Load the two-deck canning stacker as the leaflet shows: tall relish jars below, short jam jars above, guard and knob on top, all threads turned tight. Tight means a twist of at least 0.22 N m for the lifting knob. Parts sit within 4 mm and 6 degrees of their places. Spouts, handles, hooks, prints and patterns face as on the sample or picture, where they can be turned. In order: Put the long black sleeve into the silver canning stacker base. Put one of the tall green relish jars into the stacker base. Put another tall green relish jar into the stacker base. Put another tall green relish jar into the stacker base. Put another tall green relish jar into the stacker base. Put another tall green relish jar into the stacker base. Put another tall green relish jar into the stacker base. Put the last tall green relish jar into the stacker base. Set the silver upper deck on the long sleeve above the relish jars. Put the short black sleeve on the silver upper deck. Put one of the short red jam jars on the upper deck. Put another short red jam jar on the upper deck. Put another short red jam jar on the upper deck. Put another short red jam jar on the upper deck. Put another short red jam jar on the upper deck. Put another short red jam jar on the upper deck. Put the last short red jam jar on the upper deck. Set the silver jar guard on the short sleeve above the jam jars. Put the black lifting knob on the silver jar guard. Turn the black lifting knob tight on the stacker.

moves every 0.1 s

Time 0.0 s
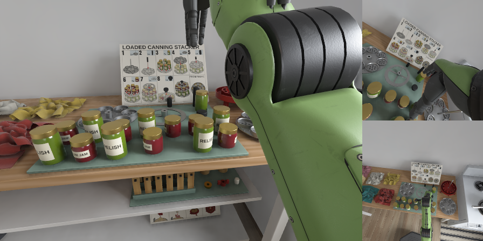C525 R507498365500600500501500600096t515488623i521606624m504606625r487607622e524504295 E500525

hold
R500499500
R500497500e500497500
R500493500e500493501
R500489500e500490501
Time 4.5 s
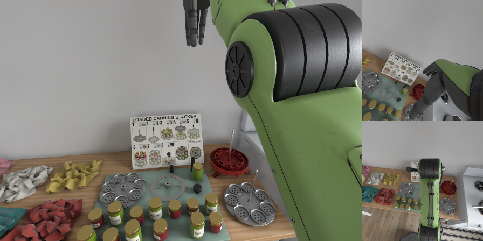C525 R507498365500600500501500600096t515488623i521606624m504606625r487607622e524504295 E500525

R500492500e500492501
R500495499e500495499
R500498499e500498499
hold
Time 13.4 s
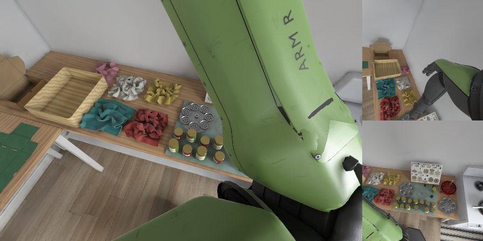C557 R447489361500600499458501591096t515488623i523606624m506606625r490540566e496493301 E475557

B522500500
hold
hold
hold
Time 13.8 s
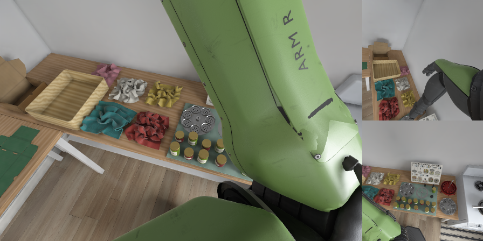C557 R448487361500600500458500591096t515488623i523606624m506606625r490540566e493494307 E475557

hold
hold
hold
hold
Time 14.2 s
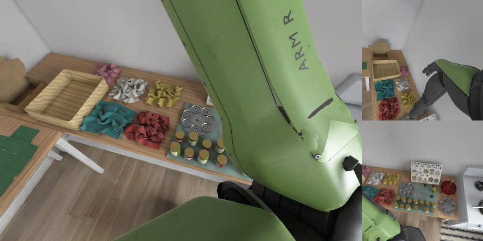C557 R447488361500600499458501591096t515488623i523606624m506606625r490540566e494493304 E475557

hold
hold
R500499499
R499502503t500505501i500492501m500495500
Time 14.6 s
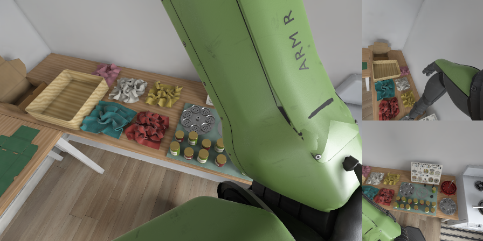C557 R448488361500600500458500591096t515488623i523605624m506606625r490540566e493493306 E475557

R499506508499501501500t500512501i500485501m500488500
R500511513498503502500i501486501m500488500
R502518520496505503500t500513500i501489500m500488500
R504525527495507504500t500513500i500489500m500488500
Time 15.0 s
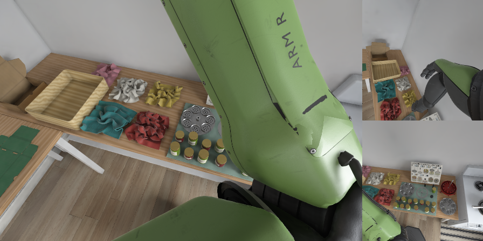C557 R448493367497600496463502593072t515503624i524588626m506591625r490540566e494496308 E475557

R504533535494509506500t500514500i500489500m500488500
R505539539494511507500t500513500i500489500m500488500
R506543540493511506500t500511500i500489500m500488500
R508544538493511505500t500509500i500494500m500489500
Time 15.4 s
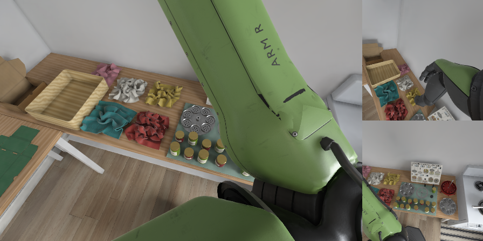C557 R450509382487598488476509597042t515518624i524574626m506576625r490540566e495507318 E475557

R509544535494512505500t500502500i500496500m500495500
R511544533495512505500t500502500i500498500m500497500
R512546532495512505500i500497500
R513547531495512504500t501509499i499494499m500495499r500501498
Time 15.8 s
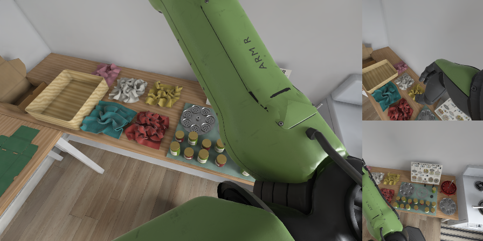C557 R454528395477596483492516598035t515521624i524570626m506571625r490540566e498519327 E475557

R514548530494512504500t500503499i500498499m500498499r500500499
R516548528495512503500t499500500i500502500m500501500
R517549524495512503500t499497501r500500501
R518549522496512503500
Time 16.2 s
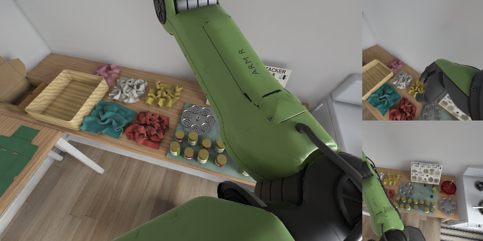C557 R460548406470593480508523597033t515523624i524571625m506571625r490540566e501531332 E475557

R519549521496512503500
R521550521496512502500
R522550519496512502500
R524551516496512502500
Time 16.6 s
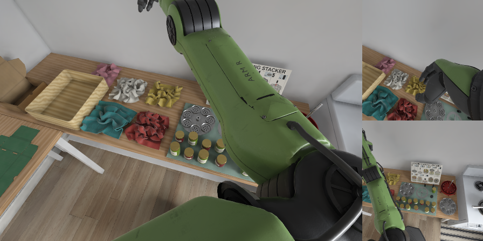C557 R468569414464591481524529593034t515523625i524571625m506571625r490541566e506543336 E475557

R525550513497512501500
R526549512497512501500
R527549511497512501500
R528550509497512500500
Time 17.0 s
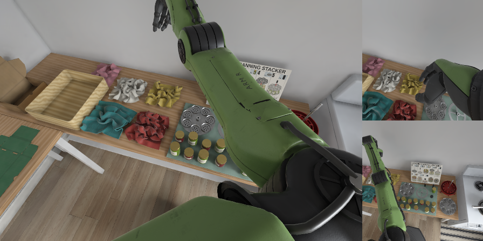C557 R479590419459590483539534586034t515523625i524571625m506571625r490541566e511556338 E475557

R529549507498512500500
R530548505499512500500
R532548503498512499500
R533547502498511499500
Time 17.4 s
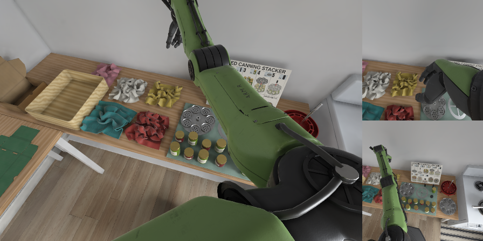C557 R491609422457590488553536577034t515523625i524571625m506571625r490541566e517569337 E475557

R534546501499511499500
R535546499499511498500
R536544497499511498500
R536542495500511498500
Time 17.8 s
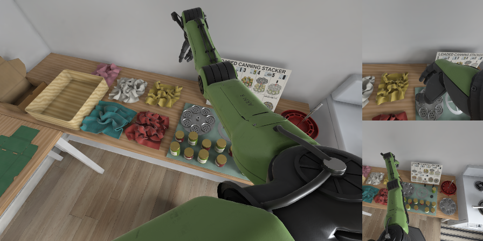C557 R506628421458590493566536567034t515523625i524571625m506571625r490541566e524579335 E475557

R538542494501511498500
R539541492500511497500
R541539491500511497500
R541538490501510497500
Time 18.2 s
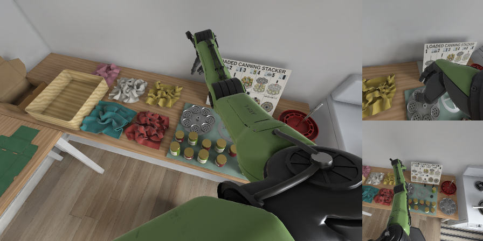C557 R522645419461592500576533556034t515523625i524571625m506571625r490541566e532590331 E475557

R543536489502510496500
R543535488502510496500
R545532487502510496500
R546530486502509496500
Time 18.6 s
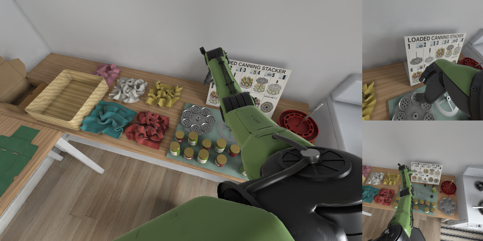C557 R540659414466594508585527545034t515523625i524571625m506571625r490541566e541599325 E475557

R547528485503509495500
R548526484504508495500
R549524483504508495500
R549521482505508495500
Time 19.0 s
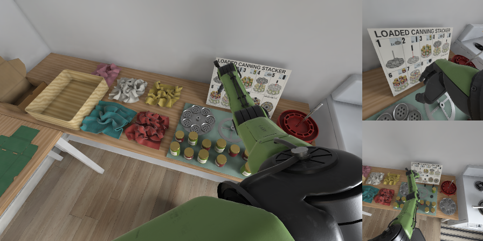C557 R560670408474595516591519536034t515523625i524571625m506571625r490541566e552606318 E475557

R550518482505507495500
R551516481505506494500
R552513480506505494500
R552511480506505494500
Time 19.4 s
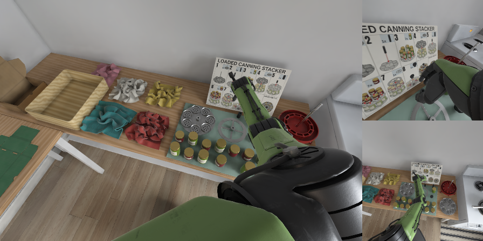C557 R582676400484595526595508529034t515523625i524571625m506571625r490541566e564610309 E475557

R552507479507504494500
R552504479507504494500
R551500478507502494500
R548497479507501494500
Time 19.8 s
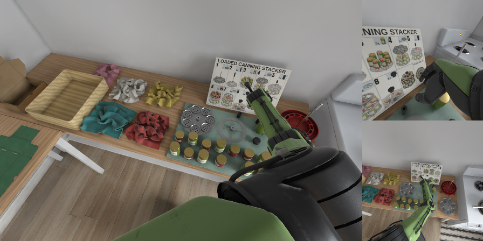C557 R603678392493593535597497526034t515523625i524571625m506571625r490541566e577610300 E475557

R540496482506500495500
R532495486505500496500
R521496490503500497500
R513497494502499498500
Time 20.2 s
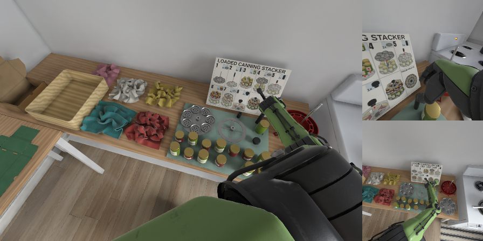C557 R615676387497591541596491525034t515523625i524571625m506571625r490541566e586608293 E475557

R505498497
hold
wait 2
R500501500
R500506500e500506500
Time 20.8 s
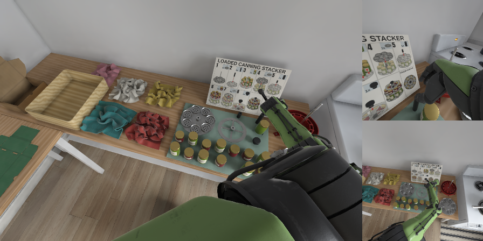C557 R616676387498591541596490526034t515523625i524571625m506571625r490541566e587607291 E475557

R500513500e500514500
R500519500e501520500
R500518500e500518500
R499511500e500512500
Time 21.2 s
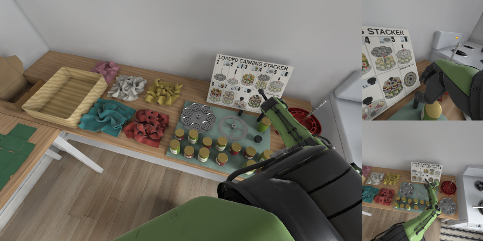C557 R616676387498591541596490526034t515523625i524571625m506571625r490541566e587607291 E475557

hold
hold
hold
hold
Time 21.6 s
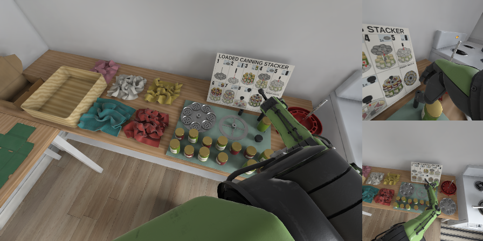C557 R616676387498591542596490526034t515523625i524571625m506571625r490541566e588607291 E475557

R501501500
R502504502500499500500
R504508503500497500500
R505514503501494500500
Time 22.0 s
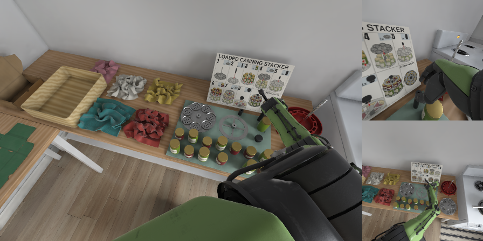C557 R617677387497591541596491528034t515523625i524571625m506571625r490541566e586607293 E475557

R505518502501491500500
R504521502500491500500
R502520501500491500500
R501516500500493500500
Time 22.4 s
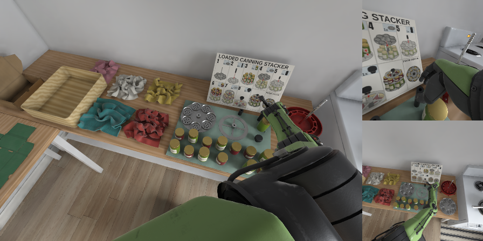C557 R618686388491591541591491540034t515523625i524571625m506571625r490541566e581609297 E475557

R500512500500495500500
R500508500
R500505499500499500500
hold
